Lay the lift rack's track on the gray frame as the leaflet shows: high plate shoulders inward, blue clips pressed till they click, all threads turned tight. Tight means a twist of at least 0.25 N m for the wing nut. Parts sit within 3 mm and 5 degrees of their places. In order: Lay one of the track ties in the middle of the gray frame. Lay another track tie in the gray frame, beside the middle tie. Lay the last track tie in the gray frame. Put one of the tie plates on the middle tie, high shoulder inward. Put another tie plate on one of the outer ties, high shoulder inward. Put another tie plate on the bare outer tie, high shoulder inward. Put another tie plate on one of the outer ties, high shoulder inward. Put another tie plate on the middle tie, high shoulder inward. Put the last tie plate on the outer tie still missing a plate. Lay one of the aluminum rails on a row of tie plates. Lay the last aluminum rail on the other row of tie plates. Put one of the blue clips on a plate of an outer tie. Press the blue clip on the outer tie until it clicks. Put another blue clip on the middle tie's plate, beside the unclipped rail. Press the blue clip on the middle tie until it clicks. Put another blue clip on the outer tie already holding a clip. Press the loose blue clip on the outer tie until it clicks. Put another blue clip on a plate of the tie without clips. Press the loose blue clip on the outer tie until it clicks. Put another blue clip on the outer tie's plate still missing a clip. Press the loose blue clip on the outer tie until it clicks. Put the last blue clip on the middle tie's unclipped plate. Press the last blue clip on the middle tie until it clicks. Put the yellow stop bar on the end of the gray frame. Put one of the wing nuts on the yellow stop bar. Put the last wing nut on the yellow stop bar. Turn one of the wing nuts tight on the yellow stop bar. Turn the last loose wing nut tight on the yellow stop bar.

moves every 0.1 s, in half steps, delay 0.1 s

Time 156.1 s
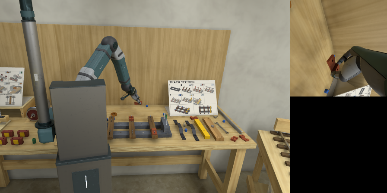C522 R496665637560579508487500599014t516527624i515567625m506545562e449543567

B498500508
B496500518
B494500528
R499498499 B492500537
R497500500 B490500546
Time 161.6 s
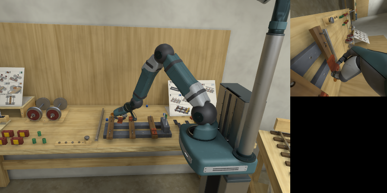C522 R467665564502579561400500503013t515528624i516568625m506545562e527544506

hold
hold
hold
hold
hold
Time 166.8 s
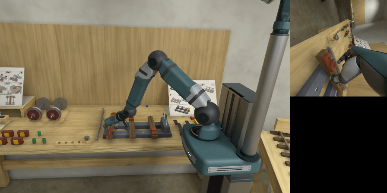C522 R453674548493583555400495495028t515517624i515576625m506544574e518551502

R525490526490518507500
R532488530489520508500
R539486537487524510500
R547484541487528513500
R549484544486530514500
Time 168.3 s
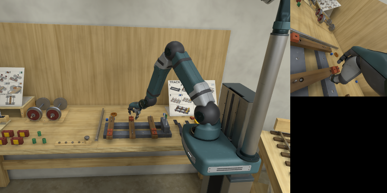C522 R488662574489596527432473569028t515517624i515577625m506544574e539541512

R559486529489530517500
R559484526490530518500
R561484524490530518500
R561484524490530518500
R561486521491530520500
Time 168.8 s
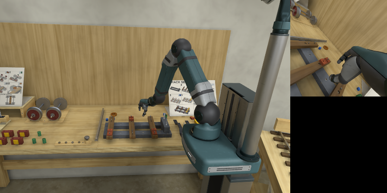C522 R502658580480596521458472587028t515517624i515577625m506544574e547537513

R562486520491530520500
R561484519491530520500
R562484517491530520500
R562486514493530521500
R561486513494530520500
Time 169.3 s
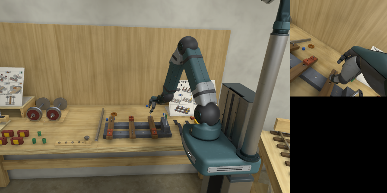C522 R517654585468592521489475596028t515517624i515577625m506544574e555534513

R558486510494528520500
R549490507496524516500
R538492507497518511500
R527494504499512507500
hold
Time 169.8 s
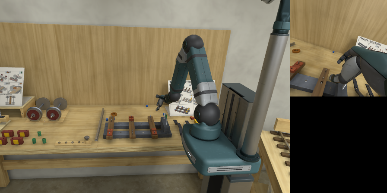C522 R529651587459588524513479597028t515517624i515577625m506544574e561532512

hold
hold
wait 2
B501500498
B502500494
B505500487
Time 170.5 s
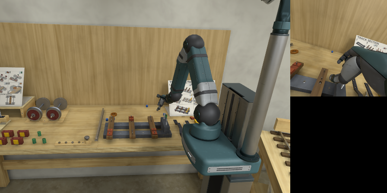C522 R530651587459588525515479597028t515517624i515577625m506544574e562532512

B508500480
B511500474
R500500500 B513500468
R501500501 B515499461
B518499455
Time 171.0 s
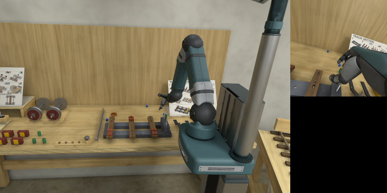C522 R536651592461588529523479595028t515517624i515577625m506544574e561532513

B521499450
B523499445
B525499439
B526498435
B528498430
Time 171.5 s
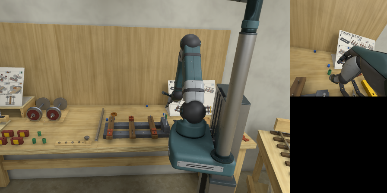C522 R550651600468588536541479589028t515517624i515577625m506544574e559532518

B530498427
R503500500 B532498424
B533497420
R501500501499500501500 B534497417
R500500500 B534497417
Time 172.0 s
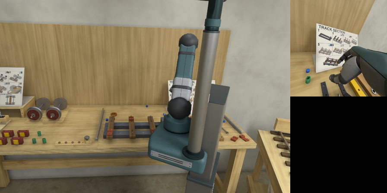C522 R573651607479588543565479573028t515517624i515577625m506544574e558532525

B535497416
B535497413
B536497413
R501502501500500500500 B536497413
B536497414
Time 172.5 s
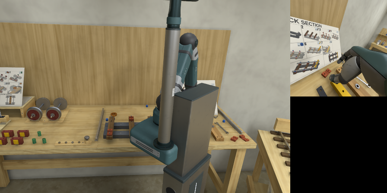C522 R598651606493588547585480549028t515517624i515577625m506544574e559532533

B535497414
B534497416
B533497418
B533497421
B532497424
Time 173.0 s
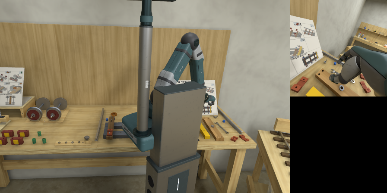C522 R623651598508588547596480521028t515517624i515577625m506544574e563532541

B530497427
B528497432
B526497437
B525498442
B523498447
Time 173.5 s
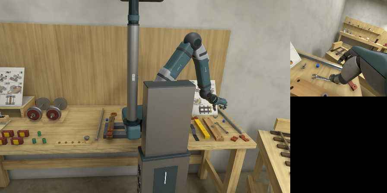C522 R640651586520588543598480495028t515517624i515577625m506544574e568532546

R500500500 B520498451
B517498455
B515498461
B513498468
R499500501 B511498475
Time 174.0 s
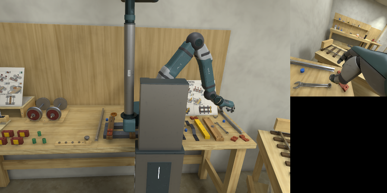C522 R649651576527588539596480479028t515517624i515577625m506544574e571532549

B508499481
B505499487
R500498500 B502499492
hold
hold
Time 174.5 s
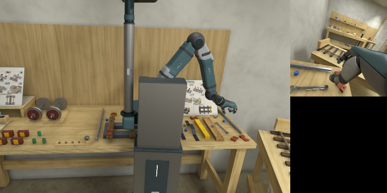C522 R651651573529588538595480475028t515517624i515577625m506544574e573532550

hold
hold
hold
hold
hold
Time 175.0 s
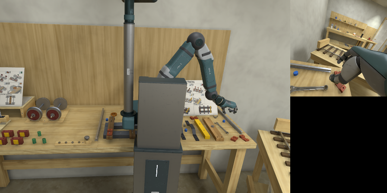C522 R652651573529588538595480474028t515517624i515577625m506544574e573532550

R500514486504508501500 B500500500
R502528470510514501500
R502544456516522501500
R500552446518526501500
R497556441521528501500
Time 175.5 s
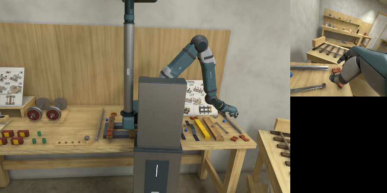C522 R652657566533585542591484462028t515517624i515577625m506544574e578535549

R496556439523530500500
R495558441523530500500
R495558441521528499500
R492554443518526499500
R492550449518524499500
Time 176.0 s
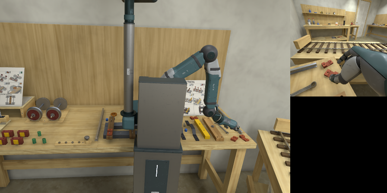C522 R651672551544576548578494438028t515517624i515577625m506544574e591547543

R493542459514520500500
R496534473508512500500
R497520486504506499500
hold
hold
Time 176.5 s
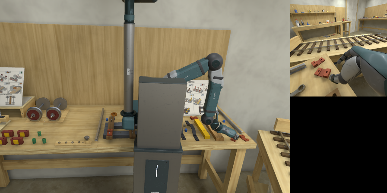C522 R650681544551571549569500428028t515517624i515577625m506544574e598557538

hold
R507506507499498501500
R517512517499496501500
R521514521500494500500
R520514520500496500500
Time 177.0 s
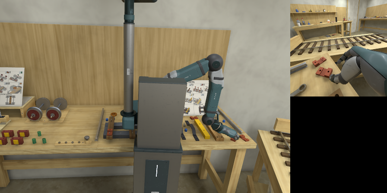C522 R652682546550571550571500430028t515517624i515577625m506544574e599559539

R520514520500496500500
R518512521500494500500
R517514520
R514518517500496500500
R510522510
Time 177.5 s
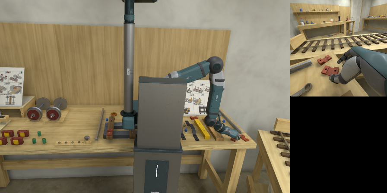C522 R657686552547571552574500432028t515517624i515577625m506544574e601563542

R503526503
R500518500
hold
hold
Rt500505500i500496500
hold
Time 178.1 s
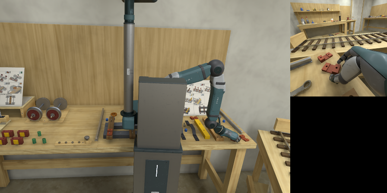C522 R658690553547571552574500433028t515517624i515577625m506544574e604567543

Ri500496500
Rt500503500i500496500
Rt500503500
Ri500497500
Rt500503500i500497500
Rt500503500i500497500
Rt500503500i500499500
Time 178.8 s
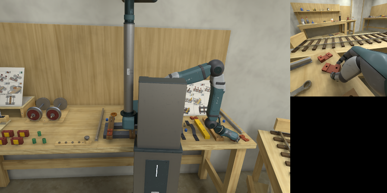C522 R658690553547571552574500433017t515524624i515569625m506544574e604567543

Rt500506499i500494499
Rt502520494i503480494m500500497
Rt503533488i505468487
Rt504535485i506466484m500500497
Rt504536485i506465484m500500497
R500498500m500500497
R500486500m500500497
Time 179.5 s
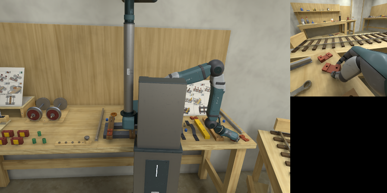C522 R658690553547571552574500433013t515527624i515567625m507544570e604567543

R500474506500498500500m500500497
R497466525500494500500
R493462549500490500500m500500497
R490456572500484500500
R487452586500480500500
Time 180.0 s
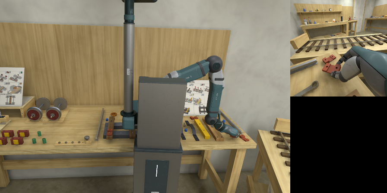C522 R657684558545571554577500436013t515527624i515567625m507544566e600561545

R483450593500480500500m500501498
R480450596501480501500
R476450597501478501500
R471450596500478500500
R469450593501478499500
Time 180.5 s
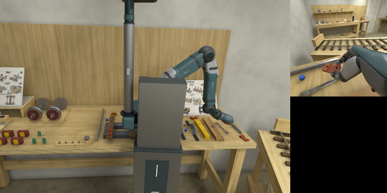C522 R652671581534572561587500451014t515527624i515567625m507545563e591549557

R464450592501480499500
R460450590501480501500
R457448590501478501500
R453448589501478499500
R452450587501478499500
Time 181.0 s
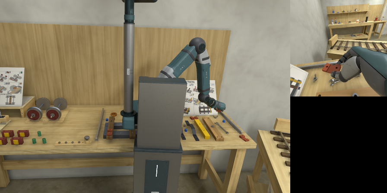C522 R643658604522571567595500468014t515527624i515567625m507545563e578539565

R449450585501478501500
R445448583501478501500
R440448579501478499500
R439450578501478499500
R435450576501480501500
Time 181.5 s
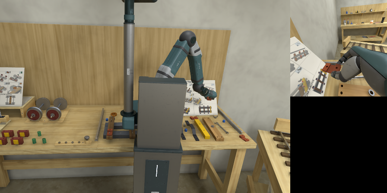C522 R629645625510571570599500487014t515527624i515567625m507545563e563531568

R432450573501480501500
R429448570501478501500
R426448568500478500500
R426448565500478500500
R423450562501478501500
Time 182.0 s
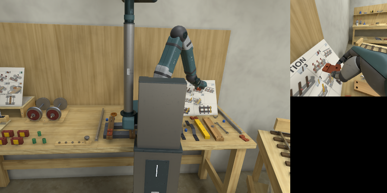C522 R611632643496571570600500506014t515527624i515567625m507545563e549524566

R418450559503480500500
R415452556503478500500
R412460553500478500500
R408468552500478500500
R409478548501478501500
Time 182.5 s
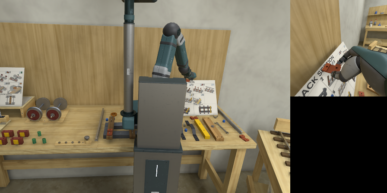C522 R590619658483571569597500524014t515527624i515567625m507545563e539521561

R415486542501480501500t503536484
R429492531501484501500
R446494522501488501500
R467496513500492500500
hold
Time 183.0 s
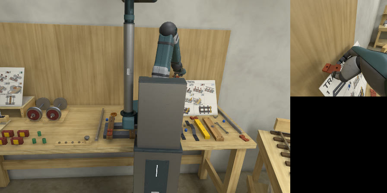C522 R570616667472570566592500539014t514527624i515567625m507545563e534520561

hold
hold
B499500498
R500500500 B497500492
B495500483
